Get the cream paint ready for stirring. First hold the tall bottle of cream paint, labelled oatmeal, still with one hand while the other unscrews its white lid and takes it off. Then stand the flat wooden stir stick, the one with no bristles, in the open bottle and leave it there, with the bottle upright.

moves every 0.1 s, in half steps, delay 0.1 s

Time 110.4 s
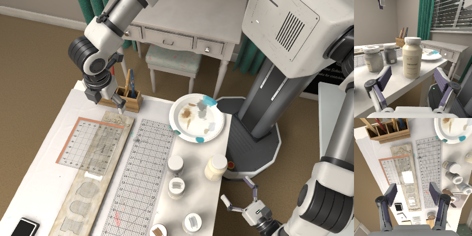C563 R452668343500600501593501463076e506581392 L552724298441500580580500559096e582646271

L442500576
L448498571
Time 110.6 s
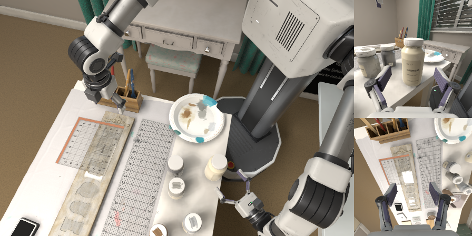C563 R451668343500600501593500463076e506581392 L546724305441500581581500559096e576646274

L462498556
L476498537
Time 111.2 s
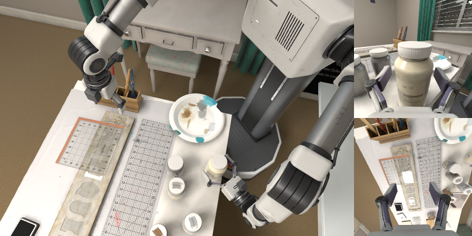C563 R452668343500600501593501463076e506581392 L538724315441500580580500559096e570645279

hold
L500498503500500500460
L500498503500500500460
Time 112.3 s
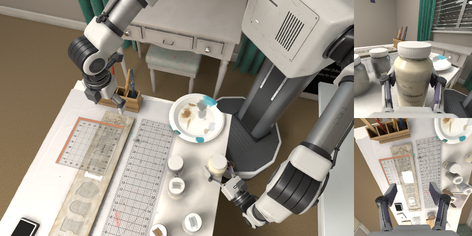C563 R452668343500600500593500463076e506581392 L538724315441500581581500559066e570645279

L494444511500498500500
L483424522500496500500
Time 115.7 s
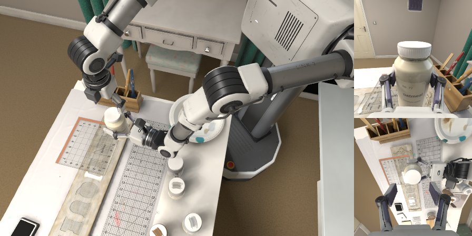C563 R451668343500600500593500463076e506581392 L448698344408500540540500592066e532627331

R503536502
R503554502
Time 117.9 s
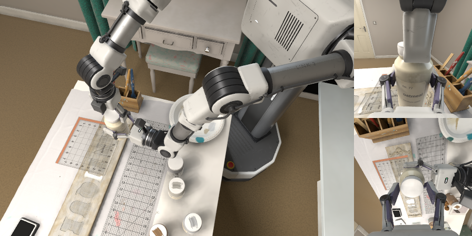C563 R451682343500600500593500463052e503589390 L448699344408500540540500592066e532627331

R504498501500500500490
R504498501500500500490
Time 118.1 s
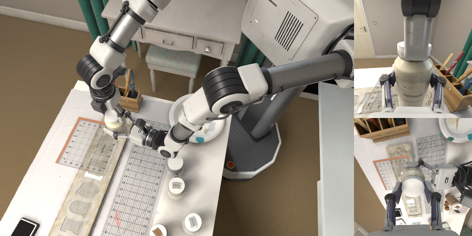C563 R452682343500600500593500463052e503589390 L448699344408500540540500592066e532627331

R504498501500488500490
R504500501500466500500
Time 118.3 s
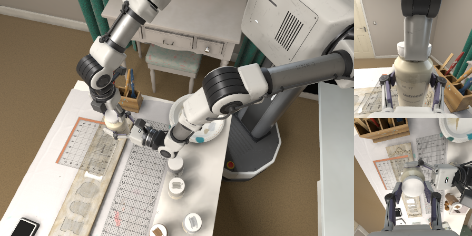C563 R452682343500600500593500463052e503589390 L448698344408500540540500592066e532627331

R505500504500434500500
R505498504500404500500
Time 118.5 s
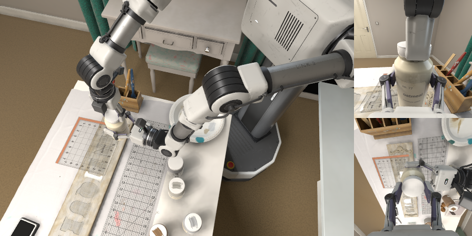C563 R452682343500600500598500481052e503589390 L448699344407500537537500593066e532627332

R503498502500386500500
R504498501500380500500
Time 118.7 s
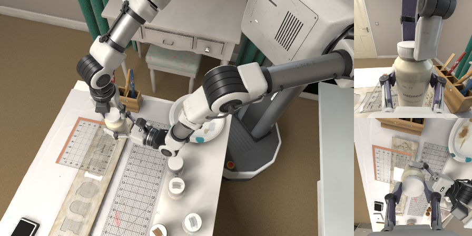C563 R452682343500600500598500519052e503589390 L448698344408500539539500592066e532627331

R504500501500382500500
R504500501500384500500
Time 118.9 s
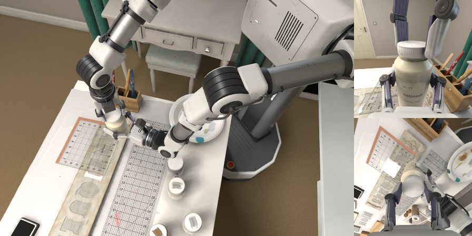C563 R452682343500600500582500557052e503589390 L448699344408499540540500592066e532628331

R504500501500386500500
R504500501499384502500
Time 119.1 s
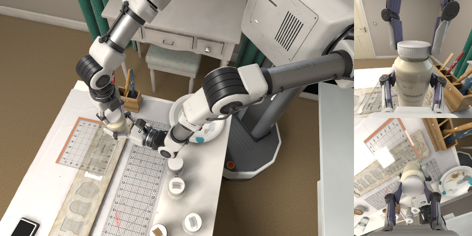C563 R451682343500600501553499585052e503589390 L448698344408500540540500592066e532628331

R504500501499386502500
R504500501497384500500
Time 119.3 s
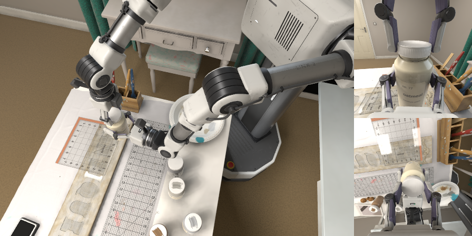C563 R452682343500600501515499599052e503589390 L448699344408499540540501592066e532628331

R504500501498386499500
R504502501498386499500
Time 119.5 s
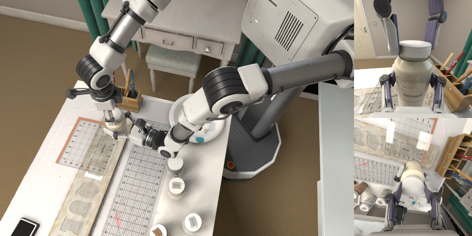C563 R452682343500600501485499599052e503589390 L448699344408500540540501592066e532628331

R504502501497386500500
R504502501497384500500
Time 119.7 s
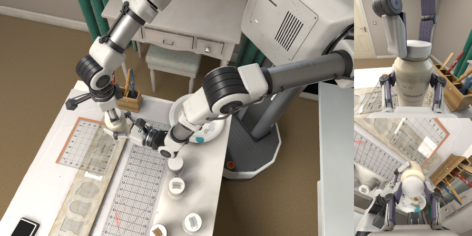C563 R451682343500600501440499580052e503589390 L448699344408500540540501592066e532627331

R504500501498384499500
R504500501498384499500
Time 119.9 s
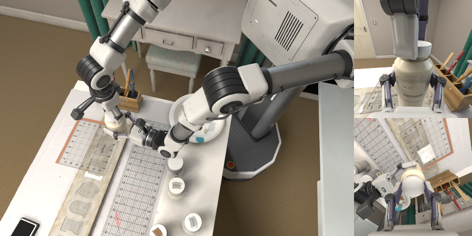C563 R451682343500600501413499550052e503589390 L448699344408500540540501592066e532627331

R504502501498386499500
R504502501498386499500
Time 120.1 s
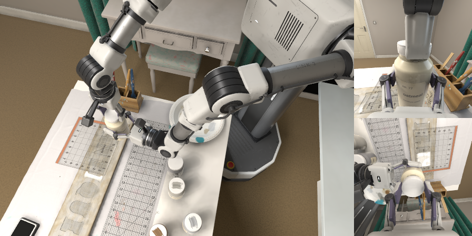C563 R451682343499600501402499522052e503589390 L448699344408501540540500592066e532627331

R506502502498386499500
R506502502497384498500
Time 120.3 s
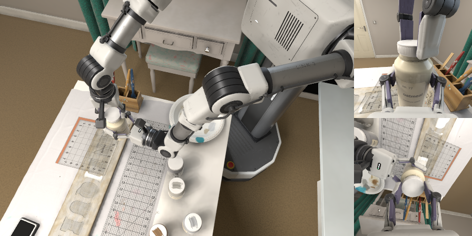C563 R451682343499600501402499482052e503589390 L448699344408501540540500592066e532627331

R506502502500386497500
R504502501500386497500
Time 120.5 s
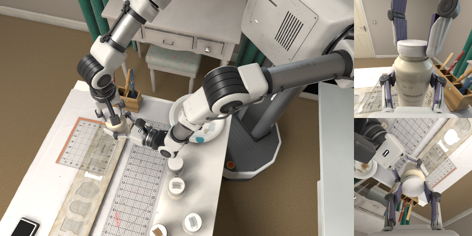C563 R451682343499600500422499437052e503588390 L448699344408501540540500592066e532627331

R504504501500384497500
R504504501500384497500
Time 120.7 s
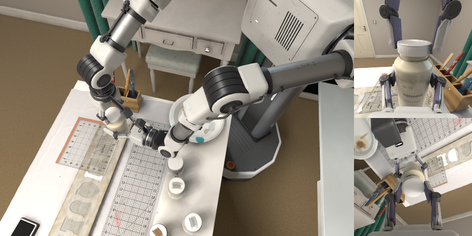C563 R451682343499600500453500412052e503588390 L448699344408501540540499592066e532627331

R506504502501390498500
R506504502500406500500
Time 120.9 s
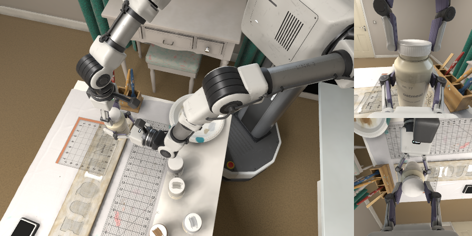C563 R451682343500600500481500402052e503588390 L448699344408500540540499592066e532627331

R506498502500432500500
R505490504501466498500
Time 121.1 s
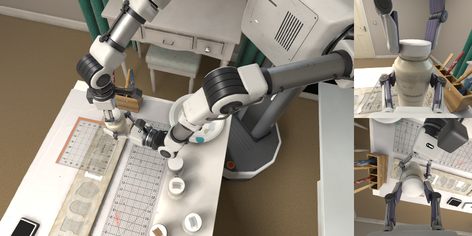C563 R451682343499600500512500401052e503588390 L448699344408500540540499592066e532628331

R505488504501490498500
hold
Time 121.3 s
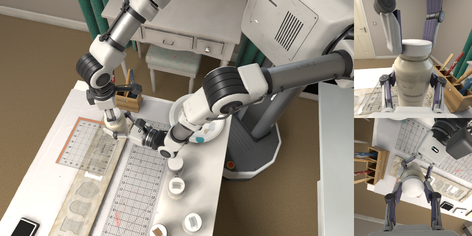C563 R452681343500600500521500402052e503588390 L448698344408500540540500592066e532627331

R504494501
hold
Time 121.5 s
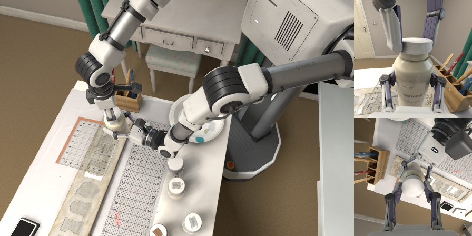C563 R452680343500600500521500402052e503588390 L448698344408500540540500592066e532627331

hold
R503476502
R504456505499504502500
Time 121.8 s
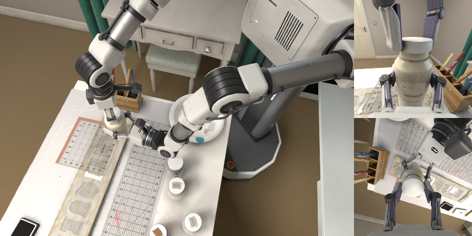C563 R452680343500600500521500402052e503588390 L448698344408500540540500592066e532627331

R509452517499524502500
R514464534500548500500
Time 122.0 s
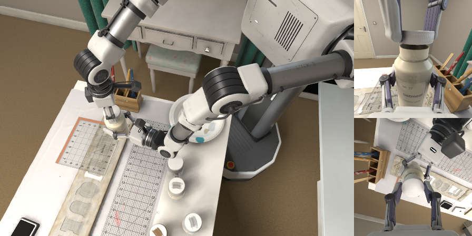C563 R452675343500600500518500402052e505583391 L448698344408500540540500592066e532627331

R516478545501568498500
R517492551501576498500
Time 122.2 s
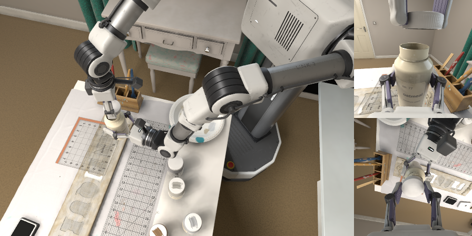C563 R453673346499600499505499400052e506580392 L448698344408500540540500592066e532627331

R518498552500580500500
R520500553500580500500
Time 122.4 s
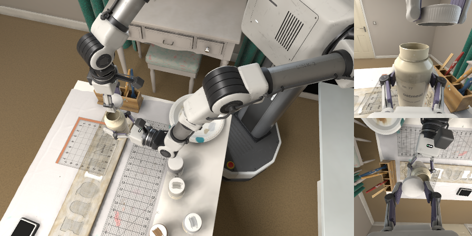C563 R455672352500600500471500404052e508574395 L448698344408500540540500592066e532627331

R521502551501580498500
R522504550501582498500
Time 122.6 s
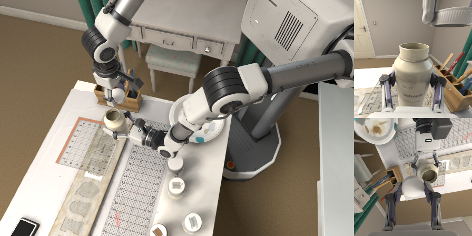C563 R456672356500600499452499412052e509572396 L448698344408500540540500592066e532627331

R523512545503580500500
R527522541502580501500
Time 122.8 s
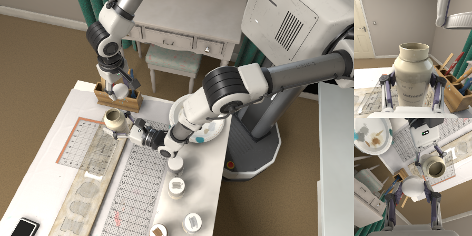C563 R458673361500600499429500430052e509569398 L448698344408500540540500592066e532627331

R530534536500580500500
R533540533500582500500
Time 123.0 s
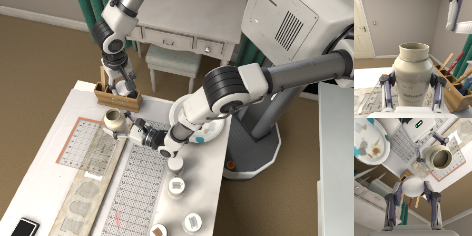C563 R461676366500600500409500459052e510568398 L448698344408500540540500592066e532627331

R534544528501580498500
R532546527500580500500
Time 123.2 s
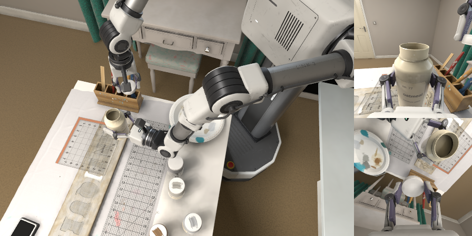C563 R464680369500600500401500486052e510568398 L448698344408500540540500592066e532627331

R532548527500580500500
R534548528500580500500
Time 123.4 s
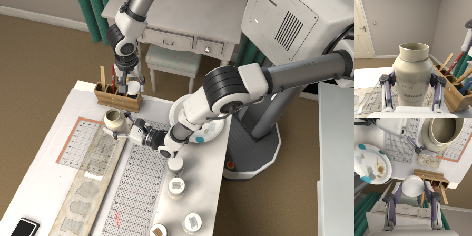C563 R466684371500600500400500507052e510569397 L448698344408500540540500592066e532627331

R537548528500580500500
R535548527500580500500
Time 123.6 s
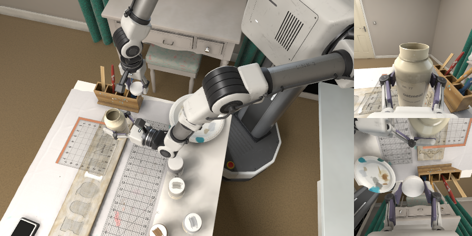C563 R470691375500600500409500541052e510571396 L448698344408500540540500592066e532627331

R533554523500580500500
R532562517500580500500
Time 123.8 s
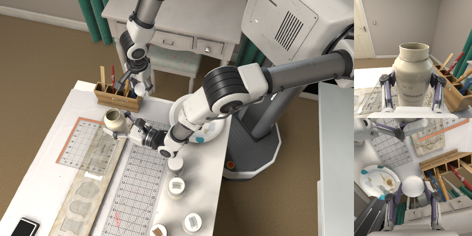C563 R473696377500600500424500565052e509574395 L448698344408500540540500592066e532627331

R530570510500580500500
R528578506500580500500
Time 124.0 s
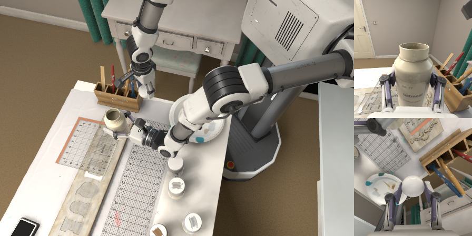C563 R476703379500600500445500584052e507578392 L448698344408500540540500592066e532627331

R529582502500580500500
R527582501499578502500
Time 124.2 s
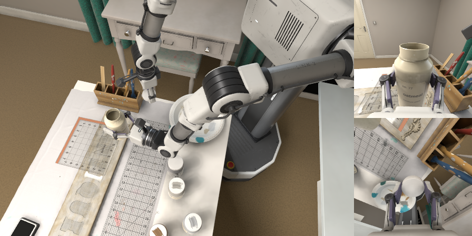C563 R478709379500600500464500593052e506582391 L448698344408500540540500592066e532627331

R527588501499574502500
R523590503499566502500
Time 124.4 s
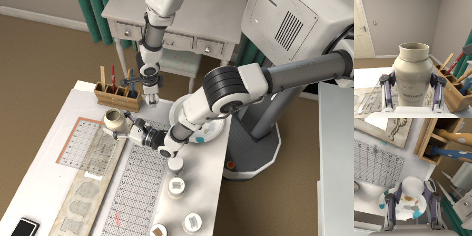C563 R480718379500600501491499600052e505588389 L448698344408500540540500592066e532627331

R516584502500542500500
R509572502498522499500
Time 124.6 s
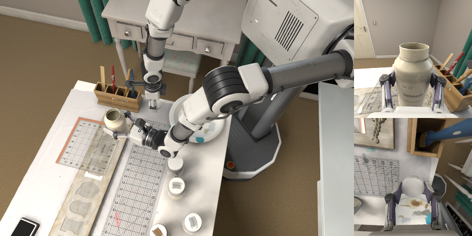C563 R482727379500600501515499599052e502597387 L448698344408500540540500592066e532627331

R506554502
R506536502499502502500
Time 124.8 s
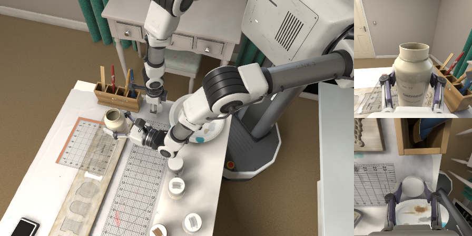C563 R483737379501600500525499597052e499606387 L448698344408500540540500592066e532627331

hold
R504502501
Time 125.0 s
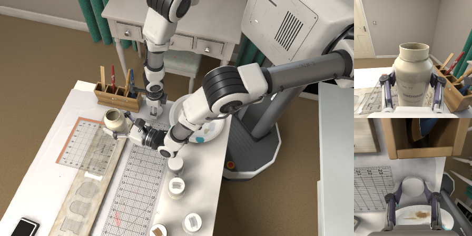C563 R483740379501600500525500597052e498608387 L448698344408500540540500592066e532627331

hold
hold
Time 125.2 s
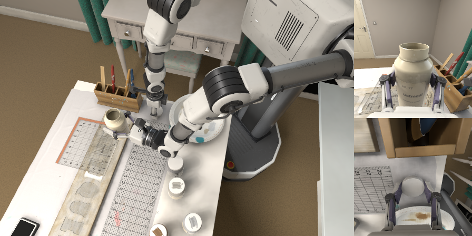C563 R483740379500600501525499597052e499608387 L448698344408500540540500592066e532627331

R503502502499500502524
hold
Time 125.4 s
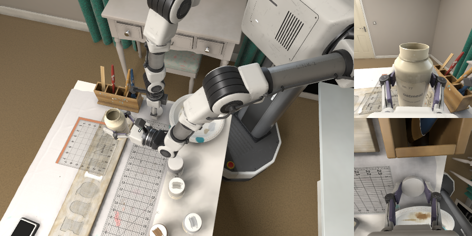C563 R483740379500600501525499597052e499608387 L448698344408500540540500592066e532627331

hold
hold
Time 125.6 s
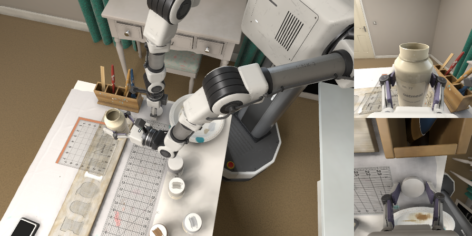C563 R483740379500600501525500597071e498609387 L448698344408500540540500592066e532627331

R506492502
R506474502
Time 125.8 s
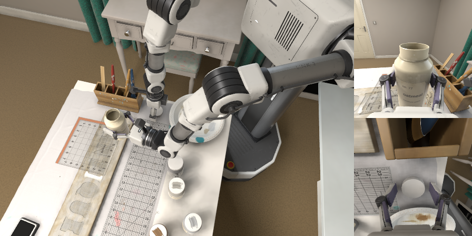C563 R483740379500600500525500597076e498609387 L448698344408500540540500592066e532627331

R505452504
R504424505
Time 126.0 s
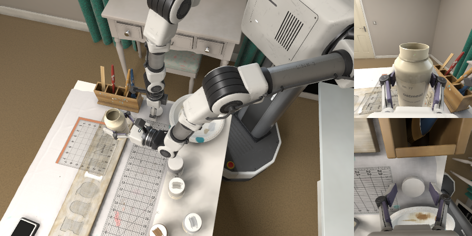C563 R483738379499600500525500597076e500605387 L448698344408500540540500592066e532627331

R500404510498500499500
R494396518496500499500
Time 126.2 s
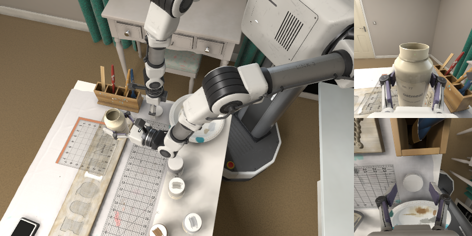C563 R483732379499600500525500597076e501601387 L448698344408500540540500592066e532627331

R485396529494500501500
R476400542493498500500
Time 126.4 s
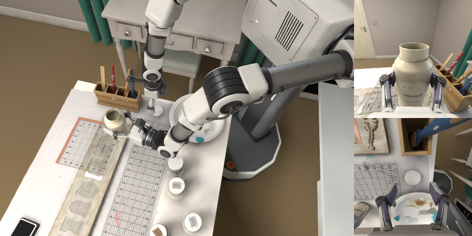C563 R481722380499600499525501597076e503591389 L448698344408500540540500592066e532627331

R468406551492498501500
R462412556490500503500
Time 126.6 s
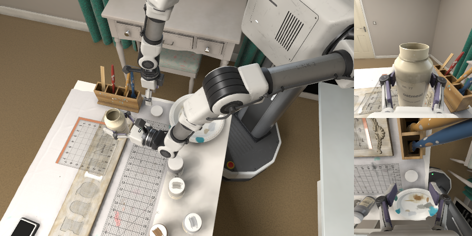C563 R478709385499600495524505597076e501578398 L448698344408500540540500592066e532627331

R456414557490500503500
R451420554490500503500
